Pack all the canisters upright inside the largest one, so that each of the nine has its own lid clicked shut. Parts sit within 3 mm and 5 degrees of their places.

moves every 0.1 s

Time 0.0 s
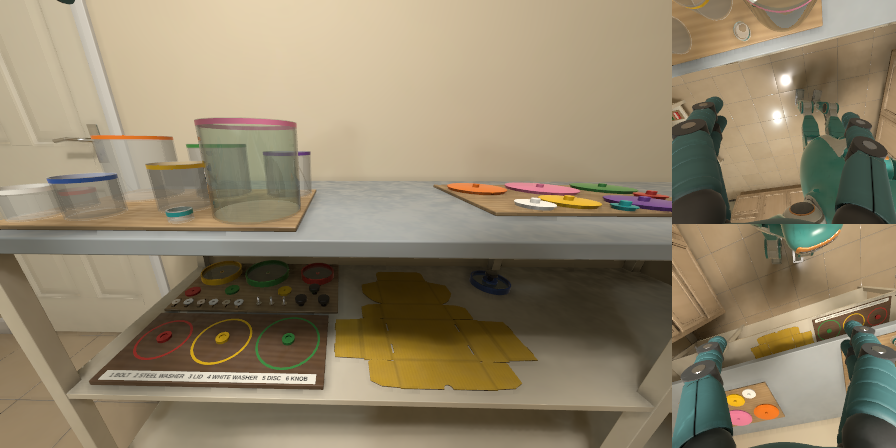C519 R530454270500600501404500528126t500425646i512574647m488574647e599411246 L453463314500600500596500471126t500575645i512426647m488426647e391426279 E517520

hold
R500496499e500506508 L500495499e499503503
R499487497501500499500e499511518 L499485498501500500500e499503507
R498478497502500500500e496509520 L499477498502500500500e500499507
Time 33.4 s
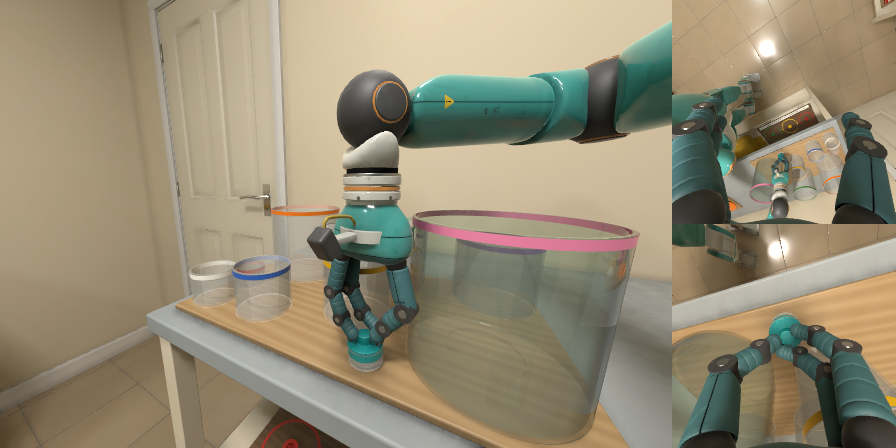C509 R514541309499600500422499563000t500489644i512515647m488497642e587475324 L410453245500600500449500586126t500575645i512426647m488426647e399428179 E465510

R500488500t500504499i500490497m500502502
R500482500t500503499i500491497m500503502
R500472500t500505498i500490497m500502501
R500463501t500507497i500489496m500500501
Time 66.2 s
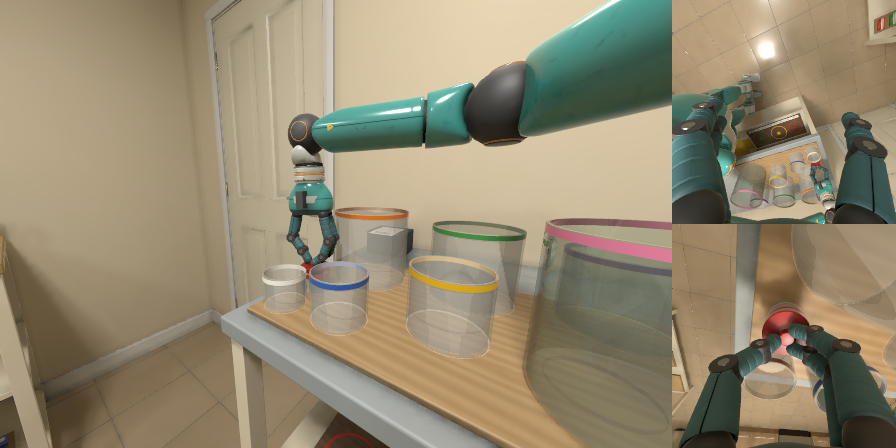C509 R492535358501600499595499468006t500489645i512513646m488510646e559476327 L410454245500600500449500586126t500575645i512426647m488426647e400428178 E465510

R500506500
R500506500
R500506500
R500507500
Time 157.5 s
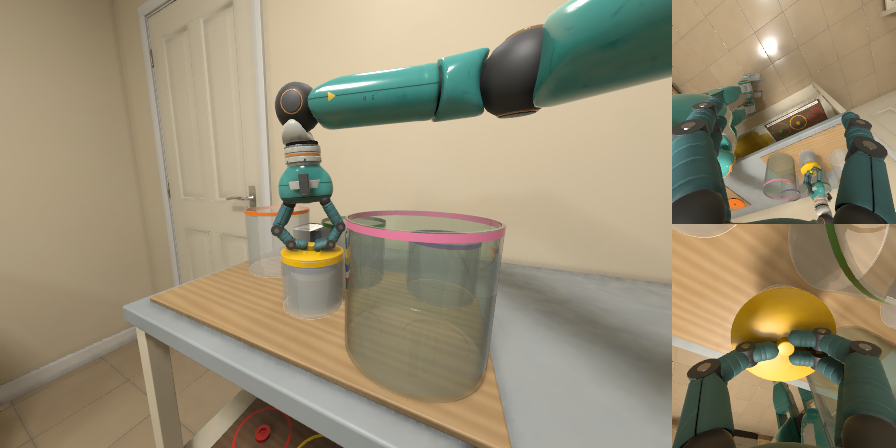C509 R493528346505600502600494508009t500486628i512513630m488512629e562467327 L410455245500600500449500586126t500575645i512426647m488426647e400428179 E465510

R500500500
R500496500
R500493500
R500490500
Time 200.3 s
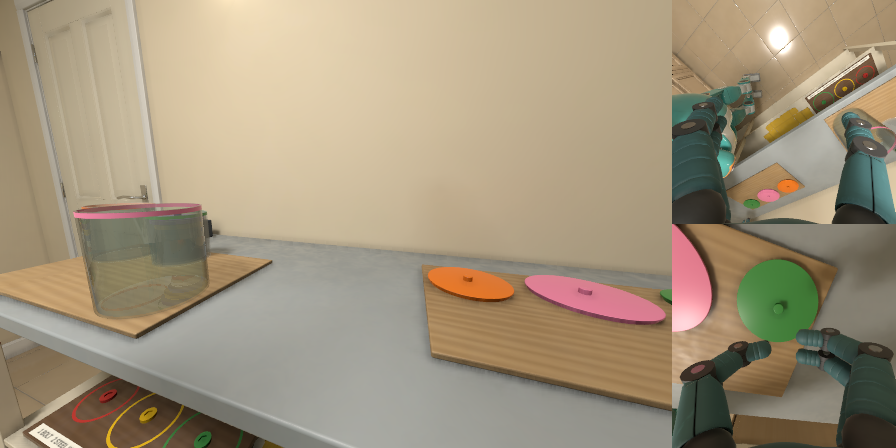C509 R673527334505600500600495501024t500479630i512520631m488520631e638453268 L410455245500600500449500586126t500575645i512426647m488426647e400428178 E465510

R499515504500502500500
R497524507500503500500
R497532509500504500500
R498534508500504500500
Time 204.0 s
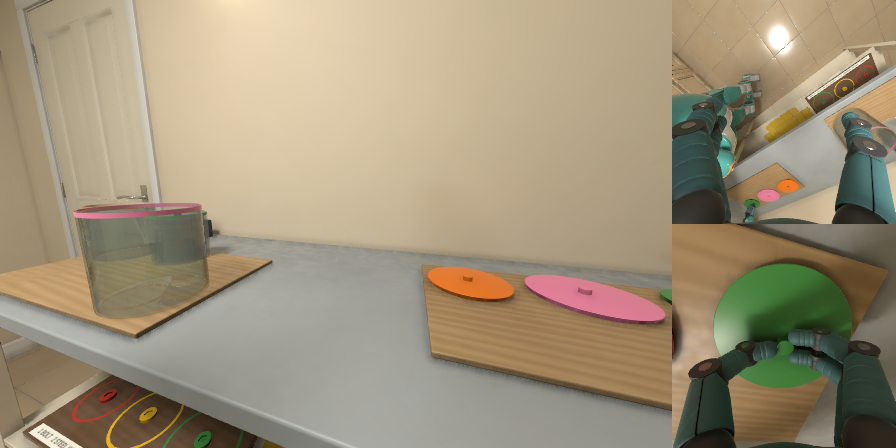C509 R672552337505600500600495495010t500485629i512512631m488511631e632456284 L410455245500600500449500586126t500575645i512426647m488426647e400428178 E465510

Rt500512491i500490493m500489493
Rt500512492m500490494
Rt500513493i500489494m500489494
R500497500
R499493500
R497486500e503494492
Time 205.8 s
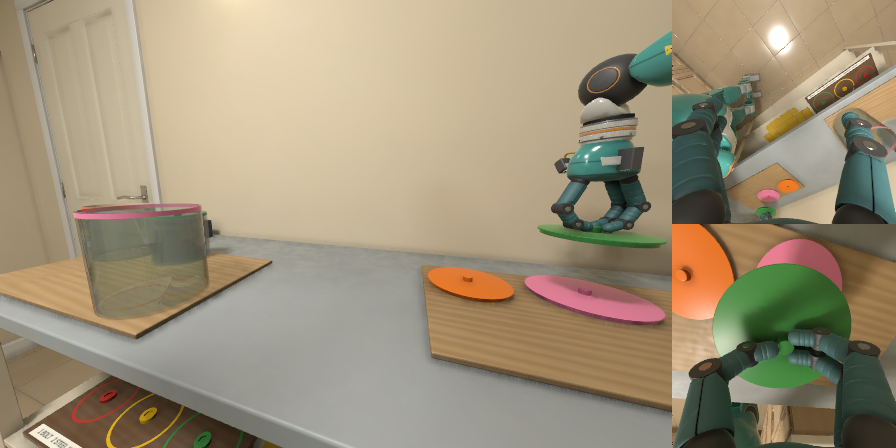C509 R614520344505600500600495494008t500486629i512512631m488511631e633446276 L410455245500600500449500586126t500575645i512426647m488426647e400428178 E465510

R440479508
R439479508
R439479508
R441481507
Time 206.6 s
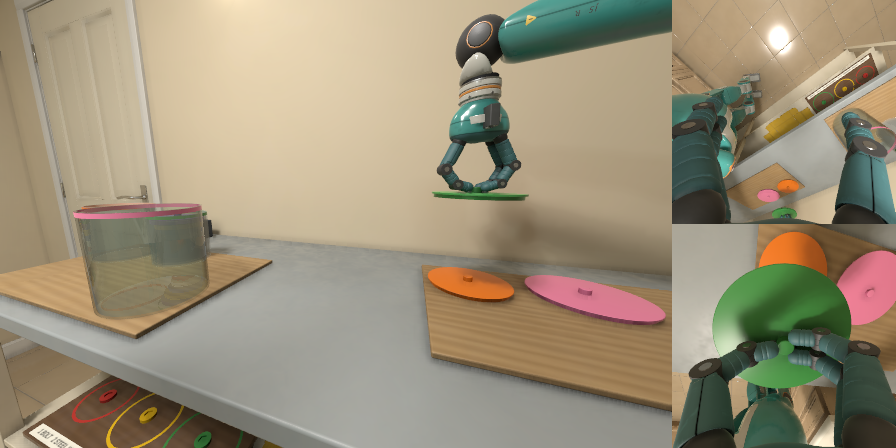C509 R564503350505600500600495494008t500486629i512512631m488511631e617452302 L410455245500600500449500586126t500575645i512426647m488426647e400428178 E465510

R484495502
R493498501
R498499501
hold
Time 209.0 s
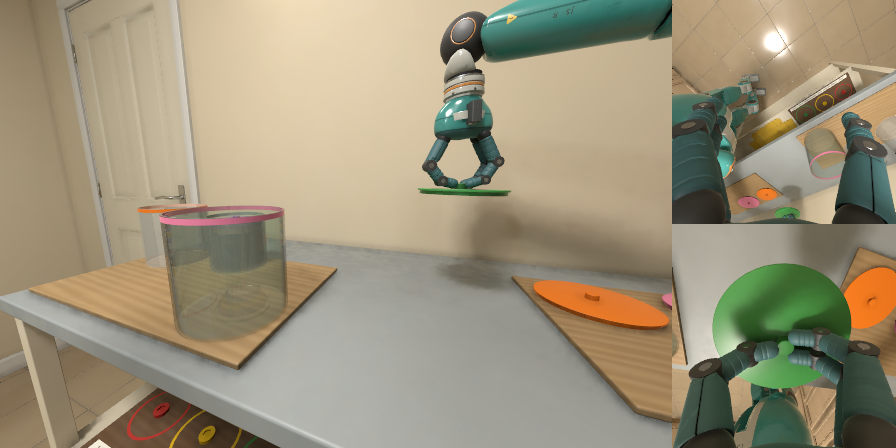C509 R560502351505600500600495494008t500486629i512512631m488511631e614452305 L410455245500600500449500586126t500575645i512426647m488426647e400428178 E465510

R500499500 B558537510
B560538510
B561539511
B561538510
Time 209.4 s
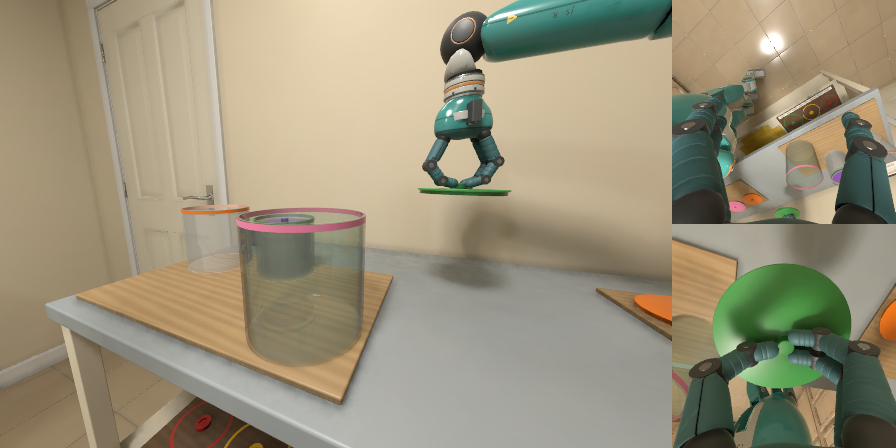C509 R560501351505600500600495494008t500486629i512512631m488511631e619452302 L410455245500600500449500586126t500575645i512426647m488426647e404428177 E465510

B561538510
B561538510
B560538510
B557536510
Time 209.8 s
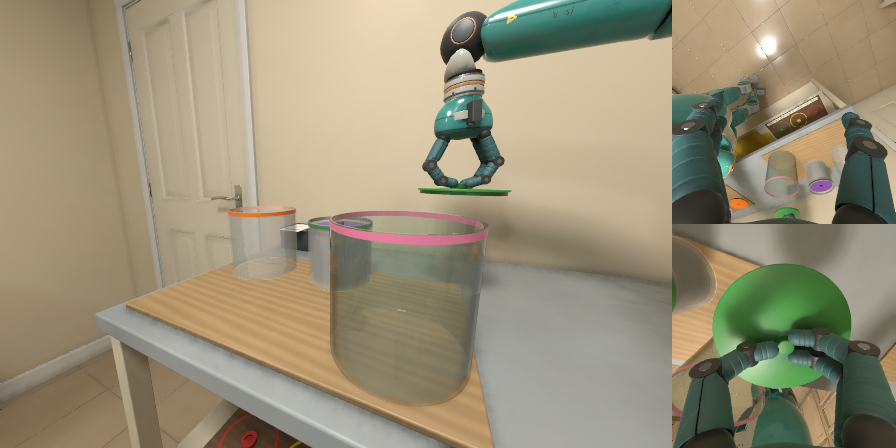C509 R560501351505600500600495494008t500486629i512512631m488511631e614452304 L410455245500600500449500586126t500575645i512426647m488426647e400428178 E465510

B555535510
B552533509
B549531508
B544528507
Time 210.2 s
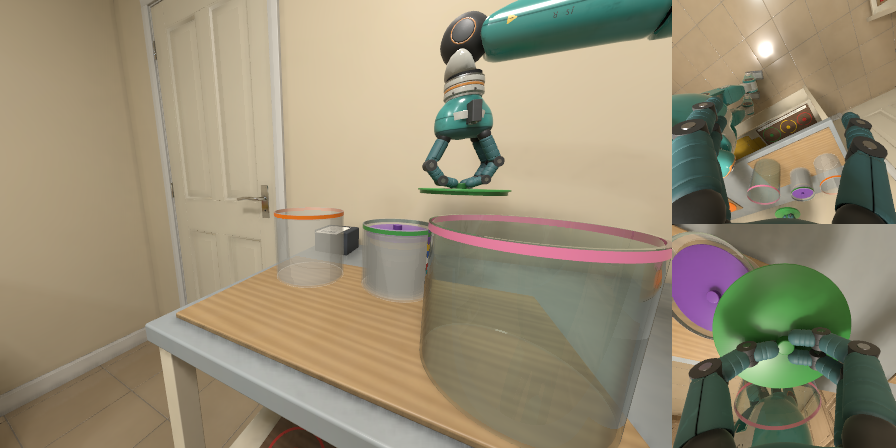C509 R560501351505600500600495494008t500486629i512512631m488511631e618452303 L410455245500600500449500586126t500575645i512426647m488426647e403428177 E465510

B540525507
Rt500516490i500483489m500484489 B535522506
B530518505
B524515504
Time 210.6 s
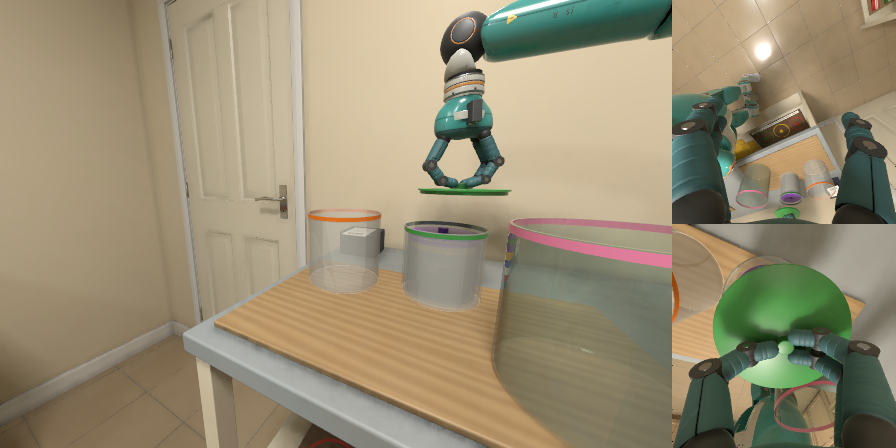C509 R560501351505600500600495494008t500486629i512512631m488511631e616452304 L410455245500600500449500586126t500575645i512426647m488426647e402428177 E465510

B518511503
B512507502
B506504501
hold
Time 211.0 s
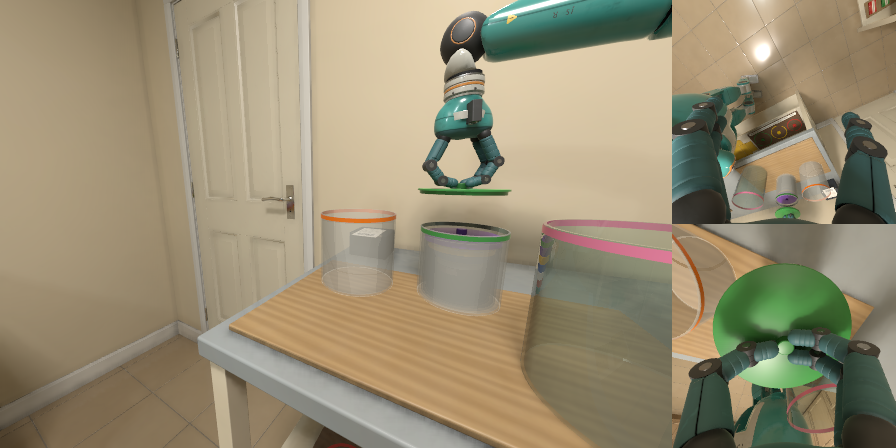C509 R560501351505600500600495494008t500486629i512512631m488511631e615452304 L410455245500600500449500586126t500575645i512426647m488426647e400428178 E465510

hold
hold
hold
hold
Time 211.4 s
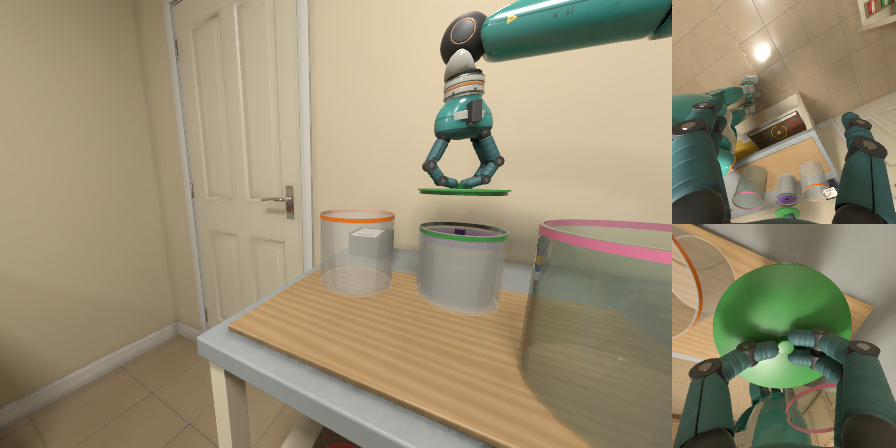C509 R560501351505600500600495494008t500486629i512512631m488511631e614452305 L410455245500600500449500586126t500575645i512426647m488426647e400428178 E465510

hold
hold
R503507501
R505516502
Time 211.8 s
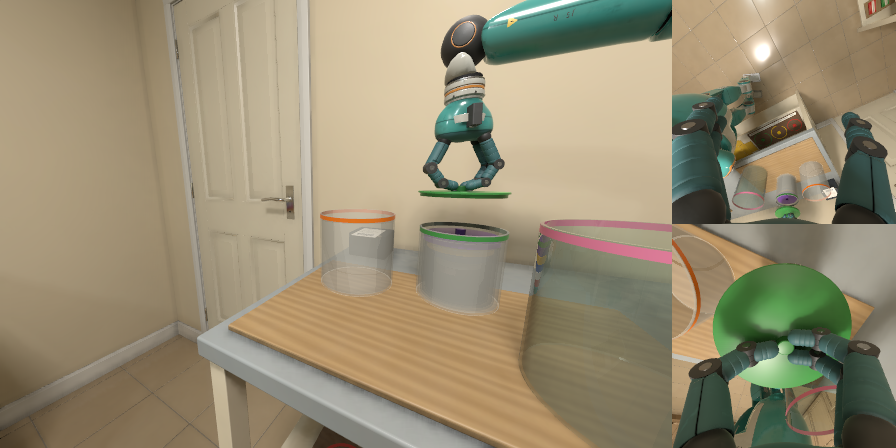C509 R560504351505600500600495494008t500486629i512512631m488511631e615452305 L410455245500600500449500586126t500575645i512426647m488426647e400428178 E465510

R506524503500500499500
R506527503500500498500
R504523501
R502516500
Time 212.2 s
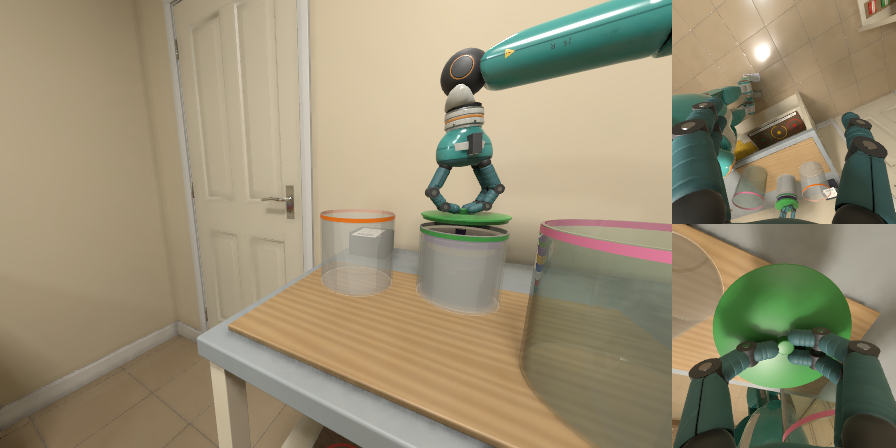C509 R562513352506600499600494494008t500486629i512512631m488511631e615454304 L410455245500600500449500586126t500575645i512426647m488426647e400428178 E465510

R500508500
R500503500
hold
R500500500
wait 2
R500500500
R500502501
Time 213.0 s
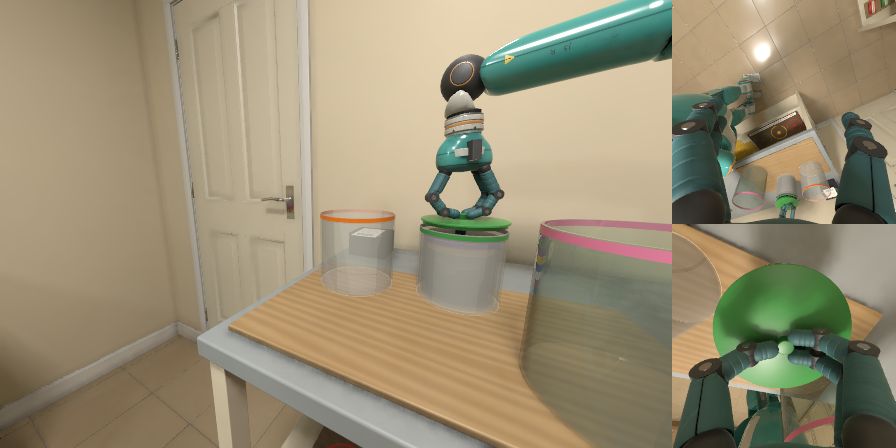C509 R562515352506600500600494494008t500486629i512512631m488511631e615455304 L410455245500600500449500586126t500575645i512426647m488426647e400428178 E465510

R500504501500500501500
R500504501
R500504500
R500505500
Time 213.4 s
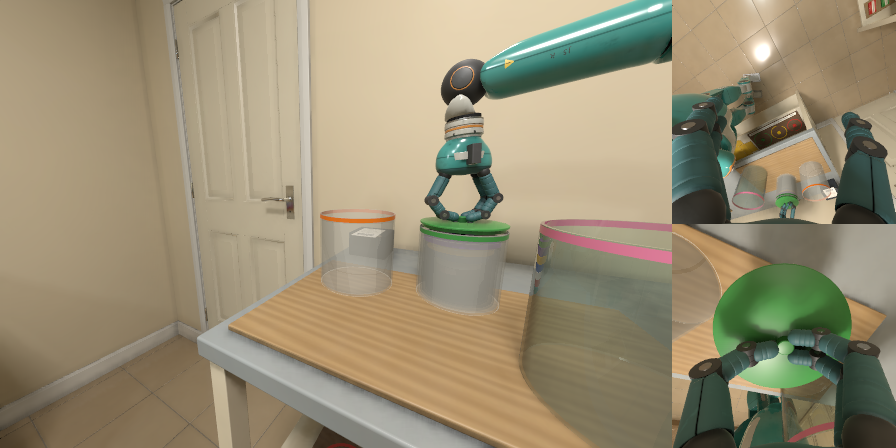C509 R562517353506600500600494494008t500486629i512512631m488511631e616455304 L410455245500600500449500586126t500575645i512426647m488426647e400428178 E465510

R500506500
R500506500
R500506500
R500508500
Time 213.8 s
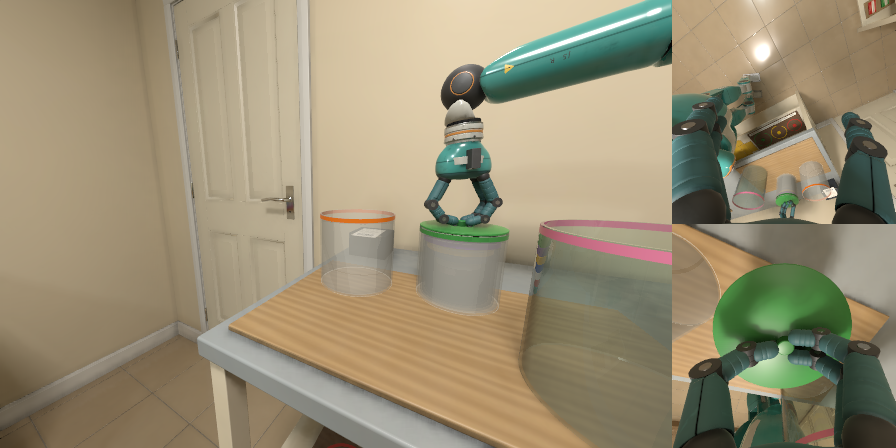C509 R562519353505600500600495494008t500486629i512512631m488511631e616455305 L410455245500600500449500586126t500575645i512426647m488426647e400428178 E465510

R500510500
R500512500
R500515499t500517489i500484491m500484491
R500516499
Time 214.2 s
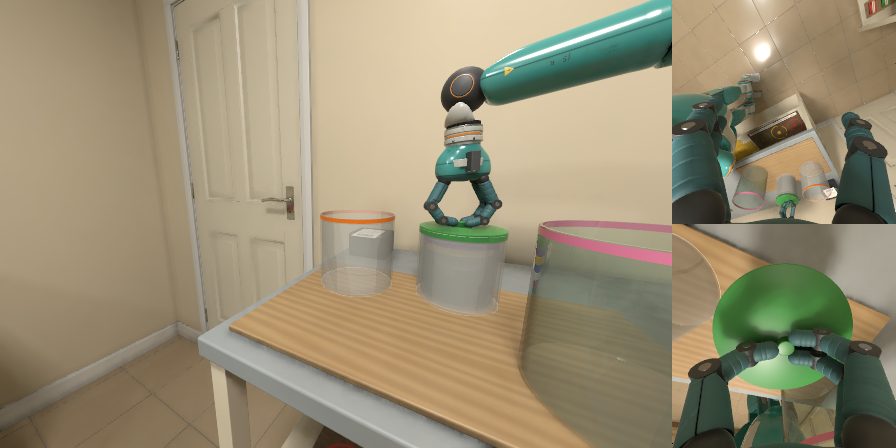C509 R562519353505600501600495494009t500486628i512513630m488512630e616456305 L410455245500600500449500586126t500575645i512426647m488426647e400428179 E465510

hold
R500515500
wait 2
R500510500
R500505500
R500501500
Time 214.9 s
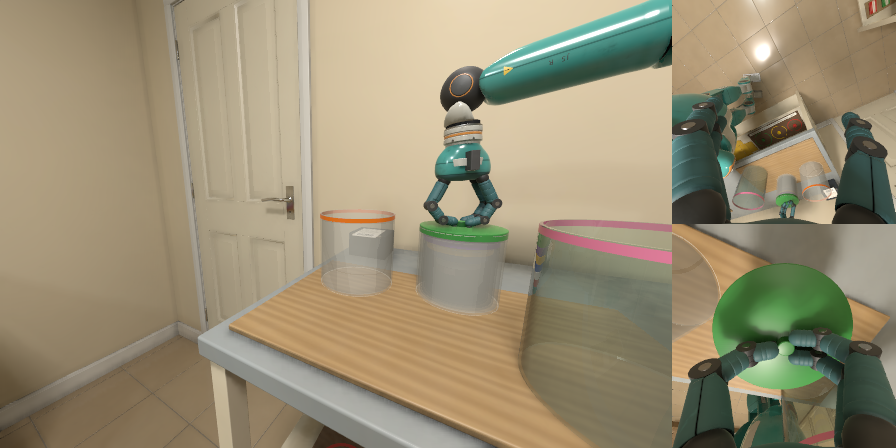C509 R562519353505600500600495494009t500486628i512513630m488512630e615456305 L410455245500600500449500586126t500575645i512426647m488426647e400428179 E465510

R500497500
R500493500
R500489500
R499483500
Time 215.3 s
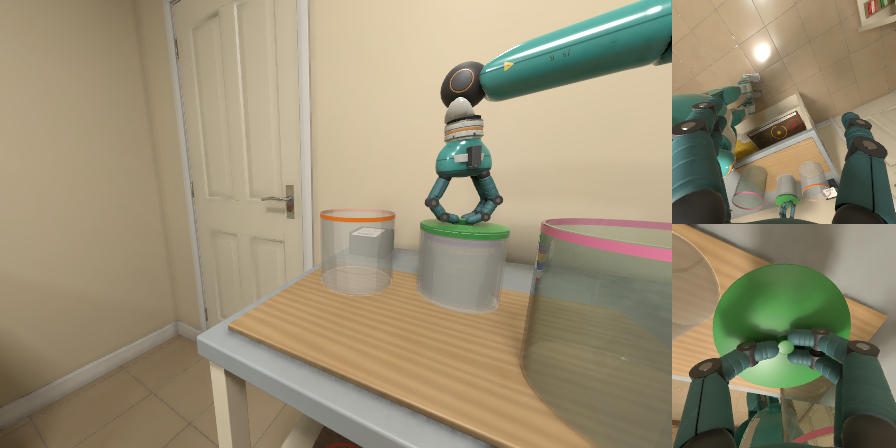C509 R562517352506600499600494494008t500486630i512512632m488511632e616455304 L410454245499600500449500586126t500575645i512426647m488426647e400428178 E465510

R498479500
R496473501
R495465502
R494457502
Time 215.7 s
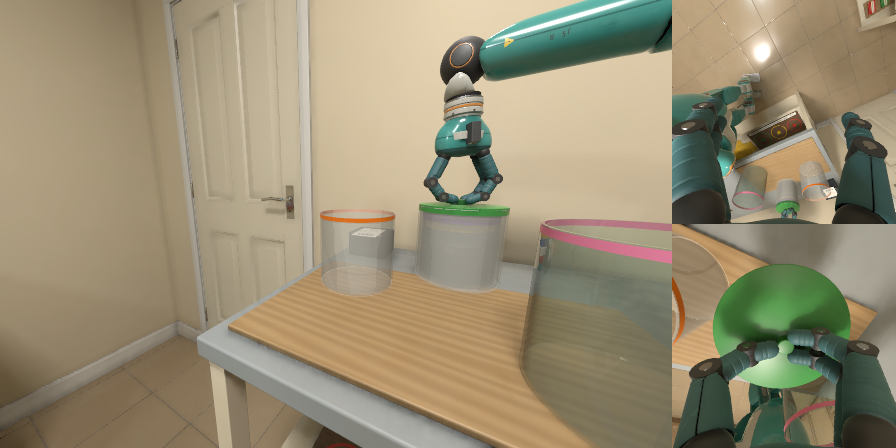C509 R561506353505600500600495494008t500486630i512512632m488511632e614454305 L410454245499600500449500586126t500575645i512426647m488426647e400428178 E465510

R493453502
R492452502
R493452502e485491510
R493455502e483490509
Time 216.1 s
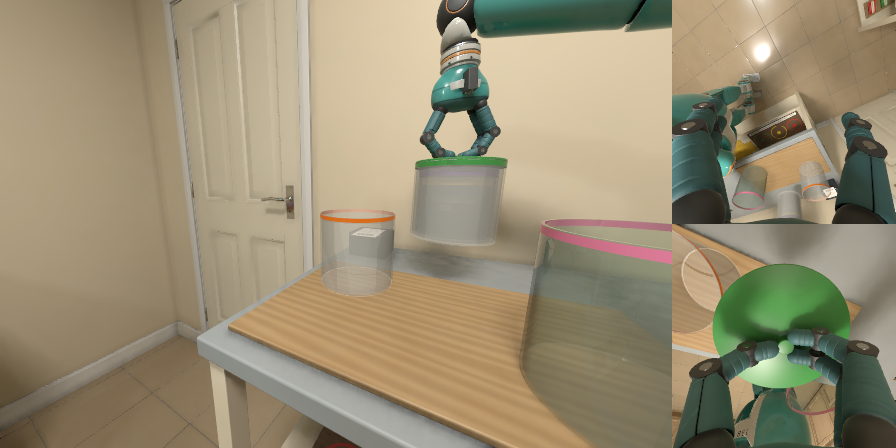C509 R559487354505600500600495494008t500486630i512512632m488511632e609451308 L410455245499600500449500586126t500575645i512426647m488426647e400428178 E465510

R492459503e483490508
R489467504e481484507
R485475505e481483505
R477483508e476487508
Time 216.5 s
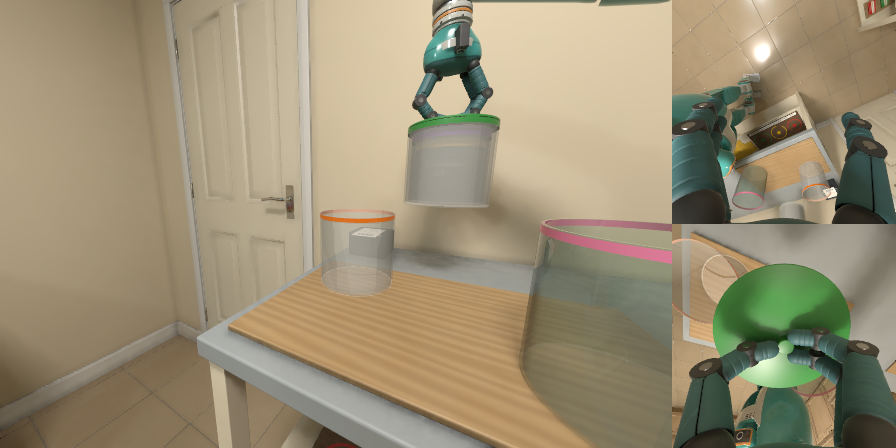C509 R554473356505600499600495494008t500486630i512512632m488511632e602445311 L410455245499600500449500586126t500575645i512426647m488426647e400428178 E465510

R468490512e467490513
R460495515e462488512
R456497516e458484509
R456499516e455482506
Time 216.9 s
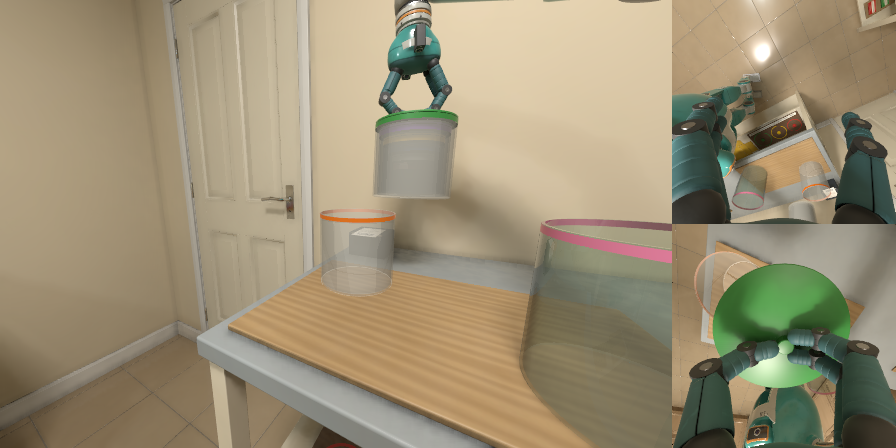C509 R538471362506600499600494494008t500486630i512512632m488511632e586440315 L410455245500600500449500586126t500575645i512426647m488426647e400428178 E465510

R458498515e455488505
R462500514e457497506
R467502512e461501505
R474504510e468503503
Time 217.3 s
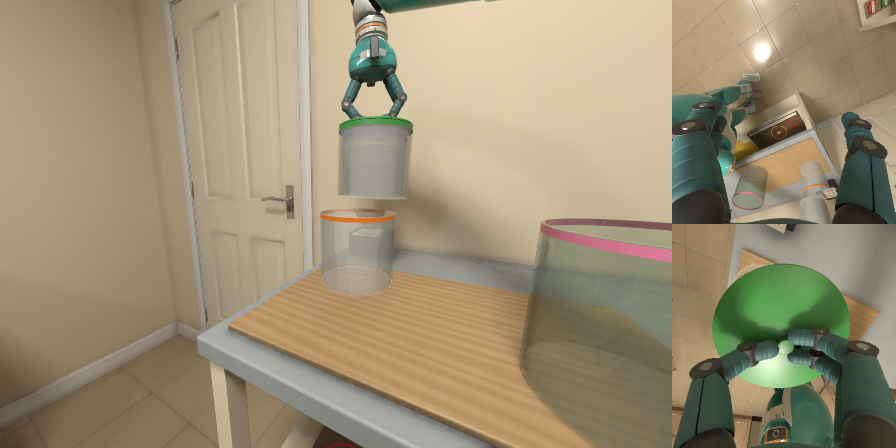C509 R522472368506600499600494494008t500486630i512512632m488511632e568438318 L410455245500600500449500586126t500575645i512426647m488426647e400428178 E465510

R480504507e477503501
R488506504e485503501
R493506502e493503501
R498500501e498500500
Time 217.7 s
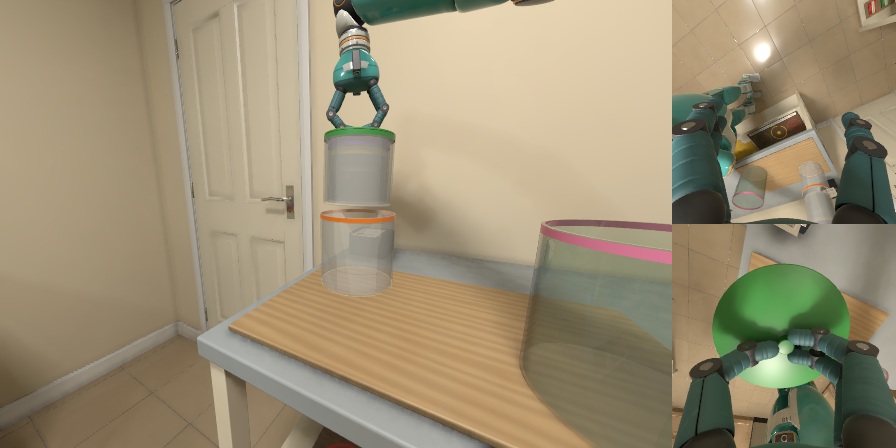C509 R516475370505600499600495494008t500486630i512512632m488511632e561439318 L410455245499600500450499586126t500575645i512426647m488426647e400428178 E465510

R499501500e498502501
Rt500517487i500484488m500484488e500499499
hold
R500497499
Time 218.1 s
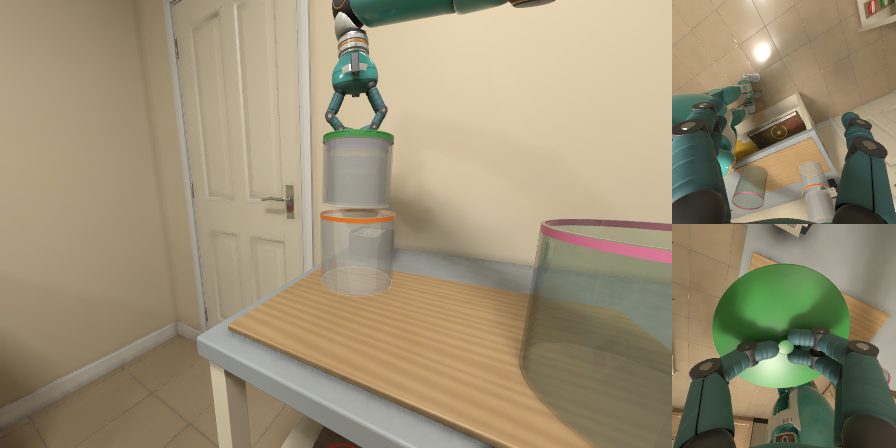C509 R515476371505600499600495495008t500486630i512512632m488511632e561440319 L410455245500600500449500586126t500575645i512426647m488426647e400428178 E465510

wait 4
R500497499
hold
hold
R500498498500500499500
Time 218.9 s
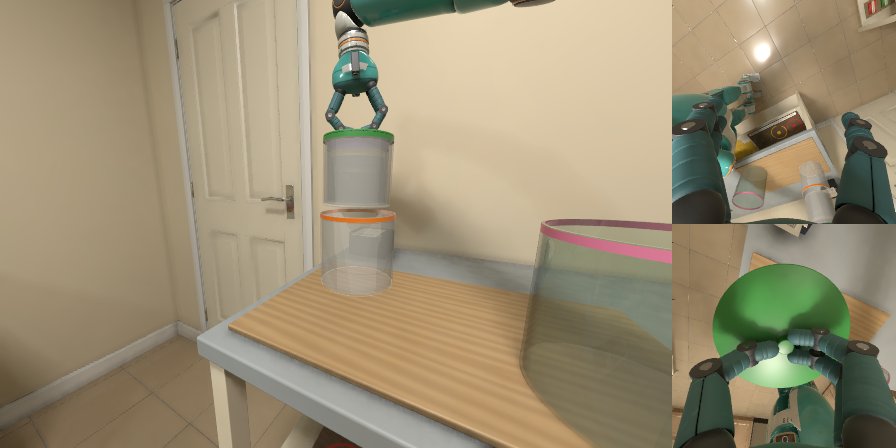C509 R515475371505600499600495494008t500486630i512512632m488511632e561439319 L410455245500600500449500586126t500575645i512426647m488426647e400428178 E465510

R500499497501500498500
R500501497501500498500
R500503498
R500508499
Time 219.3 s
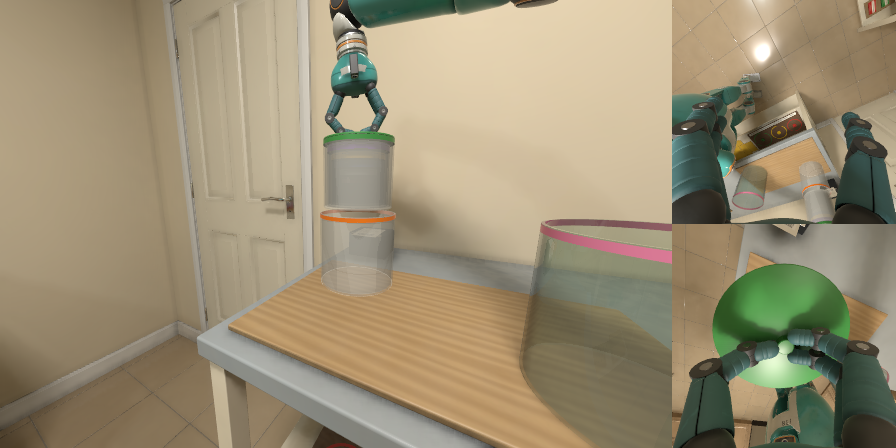C509 R516477370508600500600492494008t500486630i512512632m488511632e561440319 L410455245500600500449500586126t500575645i512426647m488426647e400428178 E465510

R500514499
R500523499
R500530499
R500535500
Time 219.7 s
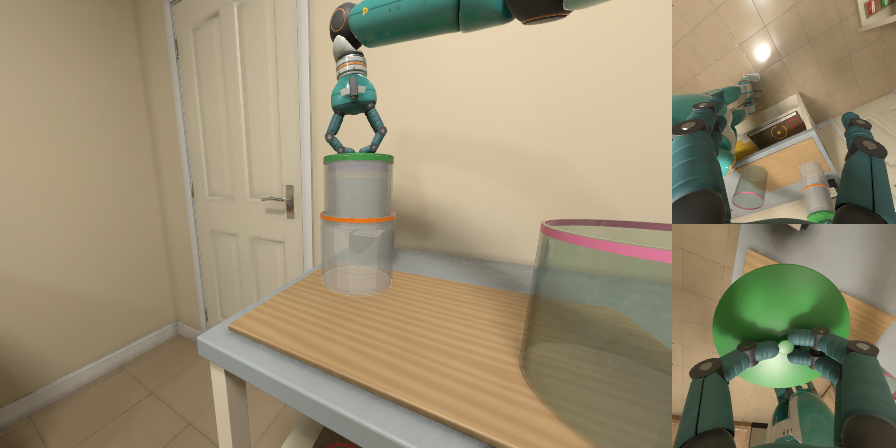C509 R515486370508600500600492494008t500486630i512512632m488511632e565444321 L410455245500600500449500586126t500575645i512426647m488426647e400428178 E465510

R500536500
R500537499
R500536499
R500532499
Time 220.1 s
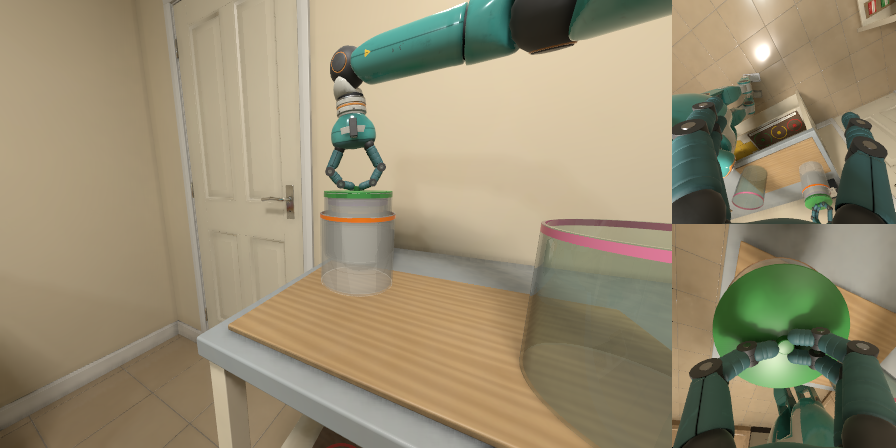C509 R515505370508600500600492494008t500486630i512512632m488511632e568451323 L410455245500600500449500586126t500575645i512426647m488426647e400428178 E465510

R500527499e502508502
R500518499e501504501
R500509499
R500504499
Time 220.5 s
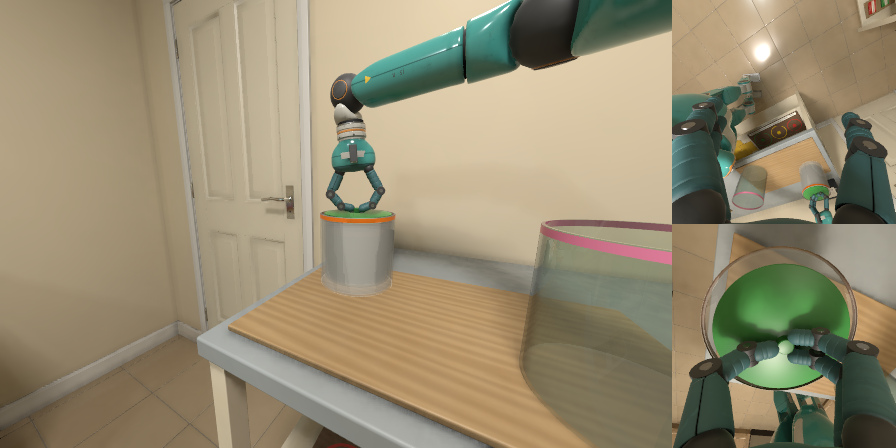C509 R515514370508600500600492494008t500486630i512512632m488511632e569454323 L410455245500600500449500586126t500575645i512426647m488426647e400428178 E465510

hold
hold
hold
hold
